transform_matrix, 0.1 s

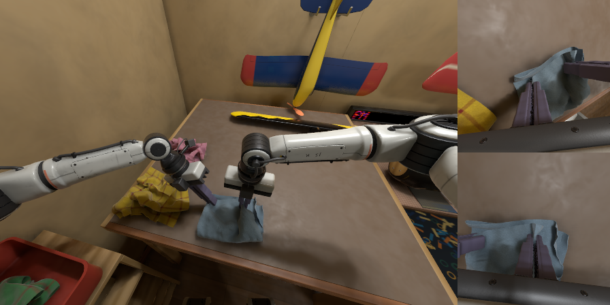R 394 -49 811, 1 3 -100, -22 -98 -4, 4. L 404 59 815, -13 -48 -86, -23 -83 50, 3. Base. Head 0 45. Camera 151 0 1303, 71 0 -71, 0 -100 0
right matrix: 0.976 -0.218 0.011 0.394 -0.218 -0.975 0.034 -0.049 0.003 -0.035 -0.999 0.811; gripper: 0.004
left matrix: 0.965 -0.225 -0.133 0.404 -0.262 -0.835 -0.485 0.059 -0.002 0.503 -0.865 0.815; gripper: 0.003
base: 0.000 0.000 0.000
head: 0.002 0.786

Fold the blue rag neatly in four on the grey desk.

right matrix: 0.976 -0.219 0.003 0.397 -0.219 -0.976 0.006 -0.050 0.002 -0.007 -1.000 0.800; gripper: 0.006
left matrix: 0.965 -0.225 -0.131 0.406 -0.261 -0.835 -0.484 0.059 0.000 0.502 -0.865 0.806; gripper: 0.000
head: 0.005 0.785
